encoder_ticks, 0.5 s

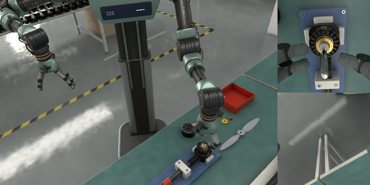R joints -20 80 136 69 -83 -45, 321 -352 294, 0 0 -100, 0 100 0, 126, tips 0 -75 146, 12 74 147, -12 74 147. L joints 27 4 64 3 -92 -154, 560 271 111, -1 0 -100, 88 47 -1, 38, tips 0 28 129, 12 -27 131, -12 -27 131. Torso joints 889. Base. Camera 1121 46 868, -77 -3 -64, 4 99 -10
1826,2960,3593,2836,1101,1539,126,0,-75,146,12,74,147,-12,74,147,2360,2093,2774,2086,1004,301,38,0,28,129,12,-27,131,-12,-27,131,889,0,0,2048

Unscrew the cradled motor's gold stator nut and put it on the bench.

1827,2958,3592,2836,1099,1538,126,0,-75,146,12,74,147,-12,74,147,2358,2090,2755,2081,1031,128,38,0,29,129,12,-27,131,-12,-27,131,889,0,0,2048
